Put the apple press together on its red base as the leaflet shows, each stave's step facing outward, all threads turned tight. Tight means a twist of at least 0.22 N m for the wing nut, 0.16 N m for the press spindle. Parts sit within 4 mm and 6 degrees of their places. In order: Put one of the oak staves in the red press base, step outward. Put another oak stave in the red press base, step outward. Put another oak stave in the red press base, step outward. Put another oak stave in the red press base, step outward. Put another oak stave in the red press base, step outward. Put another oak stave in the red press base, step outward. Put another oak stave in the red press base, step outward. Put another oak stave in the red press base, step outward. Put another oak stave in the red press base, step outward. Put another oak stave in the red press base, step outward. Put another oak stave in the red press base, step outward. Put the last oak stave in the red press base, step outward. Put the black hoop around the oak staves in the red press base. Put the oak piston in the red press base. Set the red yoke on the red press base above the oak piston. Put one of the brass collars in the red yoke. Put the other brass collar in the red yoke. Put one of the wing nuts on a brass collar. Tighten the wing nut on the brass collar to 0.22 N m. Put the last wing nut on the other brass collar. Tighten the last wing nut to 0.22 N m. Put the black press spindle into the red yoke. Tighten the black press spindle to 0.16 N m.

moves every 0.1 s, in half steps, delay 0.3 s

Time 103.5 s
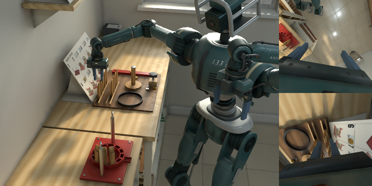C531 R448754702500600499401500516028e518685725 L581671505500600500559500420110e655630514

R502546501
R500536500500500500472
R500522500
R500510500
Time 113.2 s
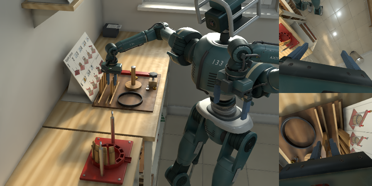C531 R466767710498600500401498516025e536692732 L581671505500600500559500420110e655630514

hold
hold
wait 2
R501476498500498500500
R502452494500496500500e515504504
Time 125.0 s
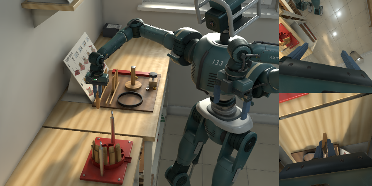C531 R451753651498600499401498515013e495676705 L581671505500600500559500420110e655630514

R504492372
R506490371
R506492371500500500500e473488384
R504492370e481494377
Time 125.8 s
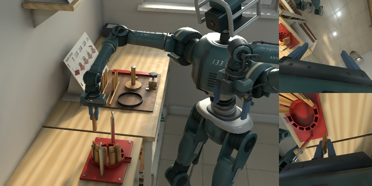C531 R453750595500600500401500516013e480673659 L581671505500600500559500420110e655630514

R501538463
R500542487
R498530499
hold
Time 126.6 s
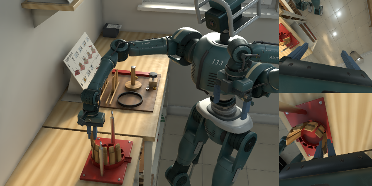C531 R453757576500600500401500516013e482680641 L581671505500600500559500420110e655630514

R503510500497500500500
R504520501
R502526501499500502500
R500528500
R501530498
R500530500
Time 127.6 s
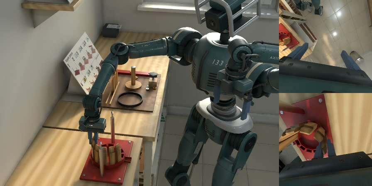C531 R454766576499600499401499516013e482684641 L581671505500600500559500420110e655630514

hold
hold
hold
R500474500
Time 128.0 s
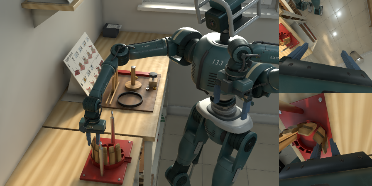C531 R454767576499600499401499516028e482685640 L581671505500600500559500420110e655630514

R499444502
R500422507
R502420517
R505438546e493456555
R508462579e494462584
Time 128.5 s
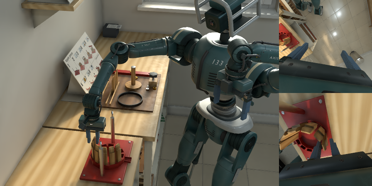C531 R454759576499600499401499516028e481679643 L581671505500600500559500420110e655630514

R509482607
R510492626
R512498633501500498500
R512500633
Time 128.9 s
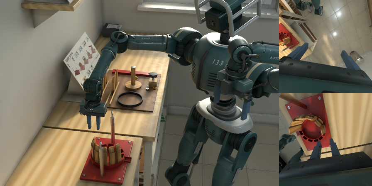C531 R455748588498600499401499516028e480672660 L581671505500600500559500420110e655630514

R512500633
R511498634
R512498635
R512498633
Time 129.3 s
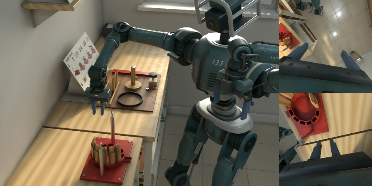C531 R458747616499600499401499516028e486672687 L581671505500600500559500420110e655630514

R512498633502500497500
R512498633
R512498633
R510496631
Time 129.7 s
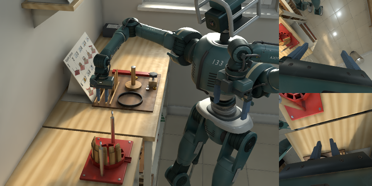C531 R460746644499600498401499516028e500677710 L581671505500600500559500420110e655630514

R510496631e590542556
R512498633
R512500630
R512498633
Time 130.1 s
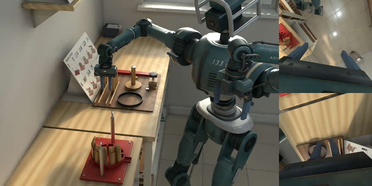C531 R463746672500600499401500516028e519685726 L581671505500600500559500420110e655630514

R510496631e565522520
R512500625e555518514
R509512603e537512508
R506526575e522506504
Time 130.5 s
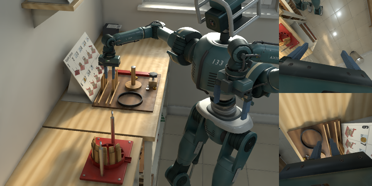C531 R466745700500600499401500516028e536691732 L581671505500600500559500420110e655630514

R501540541503500500500e509502502
R501544516e498506499
R500530503e498504499
hold
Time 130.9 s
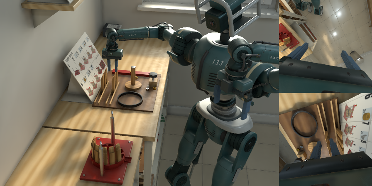C531 R468749720500600499401500516028e541693733 L581671505500600500559500420110e655630514

R500502500
hold
hold
R499518502498500503500
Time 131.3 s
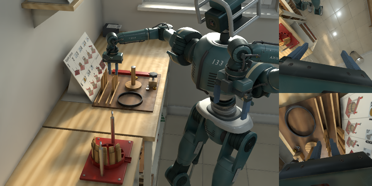C531 R468754720500600500401500516028e541694733 L581671505500600500559500420110e655630514

R499536502498500506500
R500548503
R500550503e497510498
R500546500499500502500
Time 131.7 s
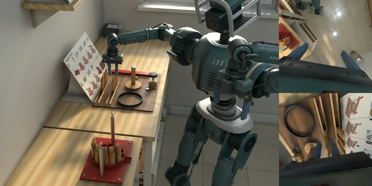C531 R468758721498600499401498516028e542694733 L581671505500600500559500420110e655630514

R500538500499500502472
R500524500
R500510500
R500502500
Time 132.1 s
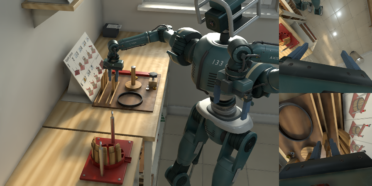C531 R468768721497600499401498516027e541696733 L581671505500600500559500420110e655630514

hold
hold
hold
hold
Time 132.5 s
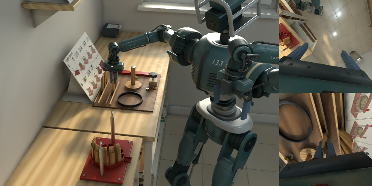C531 R468769721497600499401497516013e541696733 L581671505500600500559500420110e655630514

R500474497
R500448493500496500500
R506442472500482500500e510496503
R514454445501468498500e506496502
R520470412501448498500e493494500
R523484387501432498500e481490498
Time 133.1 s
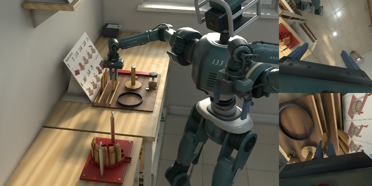C531 R468761718497600499401497510013e543695733 L581671505500600500559500420110e655630514

R528492375500426497500e471490495
R528492371498424499500e454484490
R528492371498422499500e441478485
R528494371498422499500e432476481
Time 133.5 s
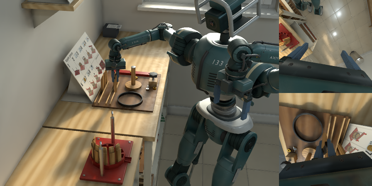C531 R473756697498600499406498466013e539693733 L581671505500600500559500420110e655630514

R528492371500422500500e417472470
R530492372500424500500e406466456
R530490372501424498500
R528490371500424497500
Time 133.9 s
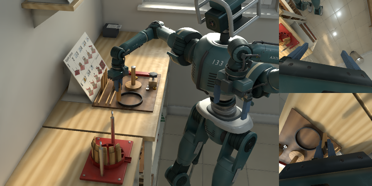C531 R479754669499600499440498420013e525688728 L581671505500600500559500420110e654630514

R528492371498422499500
R528492371498424499500
R528490371500424500500
R526490371500424500500
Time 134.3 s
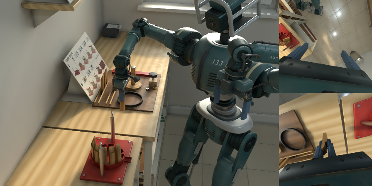C531 R485753642501600500492500400013e502679713 L581671505500600500559500420110e655630514

R524492370497422500500e439474365
R521492370497422500500e454476366
R510490372499422502500
R498490370500422500500
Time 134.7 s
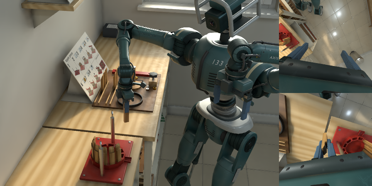C531 R491751615501600500547500412013e485673685 L581671505500600500559500420110e655630514

R483492371500424500500
R475494378497428500500
R475508401497440500500
R479524429499456502500
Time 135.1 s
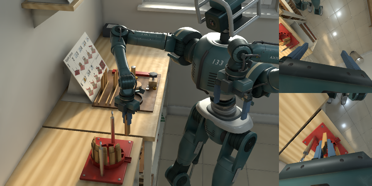C531 R491749587500600501587500452013e480671657 L581671505500600500559500420110e655630514

R484538462499476502500
R491542486
R496530499499498502500
hold
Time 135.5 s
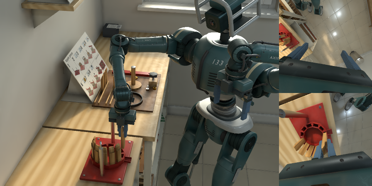C531 R487753571500600501599500484013e482676642 L581671505500600500559500420110e655630514

hold
hold
hold
hold
R496512499501500498500
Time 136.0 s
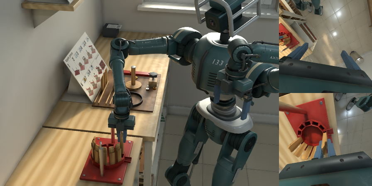C531 R486757571500600500599500485013e482678641 L581671505500600500559500420110e655630514

R494522498
R497532498e502512491
R500534500e502512494
R500534500e502512494
R499532502500502500500
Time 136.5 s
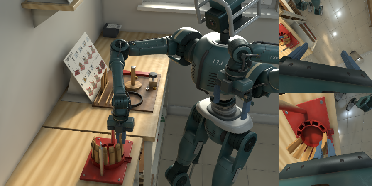C531 R485761570500600501599500485013e482680640 L581671505500600500559500420110e655630514

R500522500
R498510499500500500515
hold
hold
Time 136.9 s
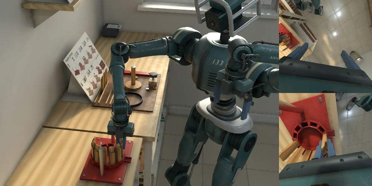C531 R486767570501600501599499484013e483683639 L581671505500600500559500420110e655630514

hold
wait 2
R500472500
R500438500
R499404504500502500500
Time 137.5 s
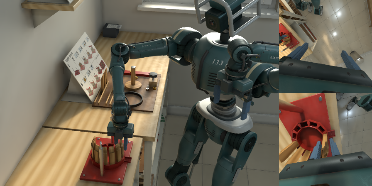C531 R485768570501600501599499484028e483683638 L581671505500600500559500420110e655630514

R499384512500506500500
R493376530500518500500
R487382553500530500500
R480406583501548498500e501448591
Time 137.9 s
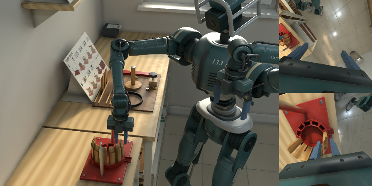C531 R485753571501600500599499483028e482674643 L581671505500600500559500420110e655630514

R474434606501564498500
R472468622501572498500
R470494631502576501500
R469510633502578501500
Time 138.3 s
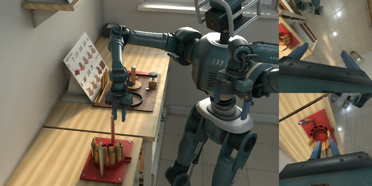C531 R482730584501600500590499457028e482663662 L581671505500600500559500420110e655630514

R469516633501580498500
R471520634501578498500e547528616
R472520632502578501500
R472520629502578501500
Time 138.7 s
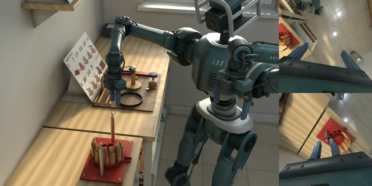C531 R476729611500600499554499416028e487667689 L581671505500600500559500420110e655630514

R470520631503578500500
R469520633501576498500
R470520631500576500500
R470520631502578501500
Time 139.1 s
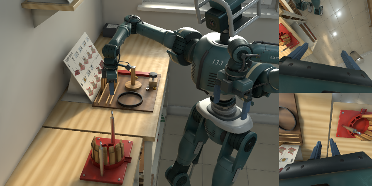C531 R470733639500600499499499400028e501675711 L581671505500600500559500420110e655630514

R470518631503578500500e567542544
R468518631503576500500
R469520630502576501500
R470520631502576501500
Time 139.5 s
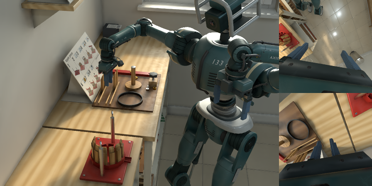C531 R464737667500600499445499416028e516685724 L581671505500600500559500420110e655630514

R470518631502578501500e530516513
R469518630503576500500e520512507
R470520625502574501500e512508504
R474528606502562501500e500502500
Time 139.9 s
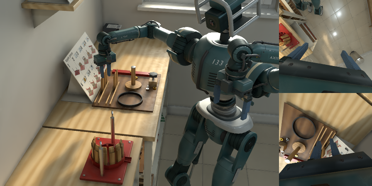C531 R458741695500600499409500459028e526690729 L581671505500600500559500420110e655630514

R479538580502548501500e494498498
R486544545502526501500e492498497
R492544517502510501500e492502497
R496530502
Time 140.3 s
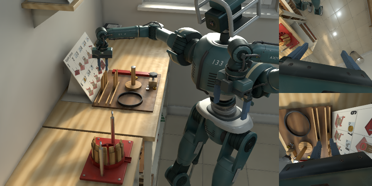C531 R453747719501600499400501508028e527691729 L581671505500600500559500420110e655630514

R497512500
hold
R500500500
hold
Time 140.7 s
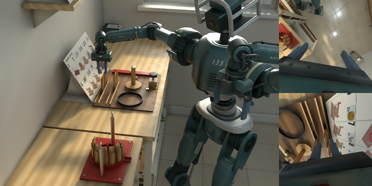C531 R452754723500600500401500516028e526691729 L581671505500600500559500420110e655630514

hold
R498516499499500504500
R496534499498498506500
R497548500
R498548499
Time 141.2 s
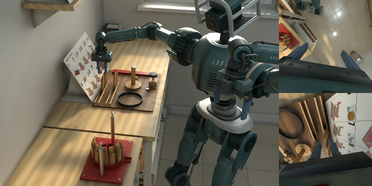C531 R452756723499600500401499516028e526691729 L581671505500600500559500420110e655630514

R500544500
R500534500500500500472
R500522500
R500512500
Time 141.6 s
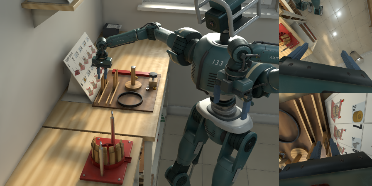C531 R451766723498600499401498515028e525690728 L581671505500600500559500420110e655630514

hold
hold
hold
R501478498
